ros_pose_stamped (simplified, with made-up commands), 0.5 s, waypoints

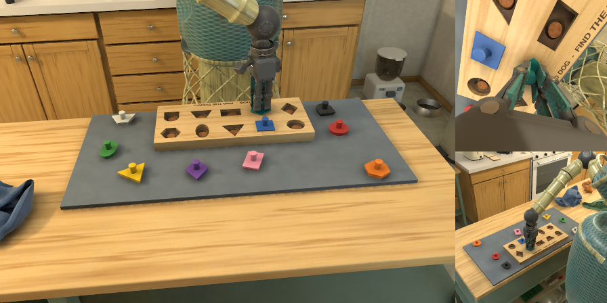R 515 103 69, 0 0 -100, -95 -30 0, 14. Base. Camera 1520 51 645, -80 -4 -60, -3 100 -2
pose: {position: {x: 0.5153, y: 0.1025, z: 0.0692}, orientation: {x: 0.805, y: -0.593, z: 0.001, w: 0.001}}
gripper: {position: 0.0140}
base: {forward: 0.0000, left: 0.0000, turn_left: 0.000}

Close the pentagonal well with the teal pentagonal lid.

pose: {position: {x: 0.5151, y: 0.1029, z: 0.0670}, orientation: {x: 0.805, y: -0.593, z: 0.000, w: 0.000}}
gripper: {position: 0.0100}
base: {forward: 0.0001, left: 0.0000, turn_left: 0.000}
